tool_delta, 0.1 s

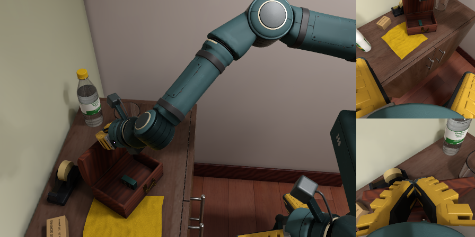R -185 653 575, -68 58 45, 55 0 83, 0. L 135 507 259, -60 60 53, 74 15 65, 87. Camera 1628, 0 72 70, 100 0 0

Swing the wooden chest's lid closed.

R467500475500501500500 L500500500500500500501
